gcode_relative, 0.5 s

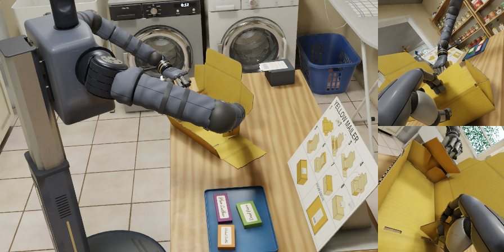R 554 -87 50, 31 21 -93, 16 95 27, 0, tips 18 36 107, 19 50 108, 7 45 63, -10 43 56, -22 42 51. L 495 145 100, 8 -58 -81, -11 80 -59, 36, tips 15 -21 125, 23 -72 125, 6 -73 125, -10 -40 67, -22 -39 60. Base. Camera -311 -1394 1084, 40 74 -55, 86 -51 -7

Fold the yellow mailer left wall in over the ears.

T1 M100 (index) -0.1 0.9 0.9
T2 G91 G1 X-2.3 Y-22.4 Z-9.6 A-0.7 B-0.2 C0.0 S36.8
T2 M100 (index) 0.9 -1.1 -0.2
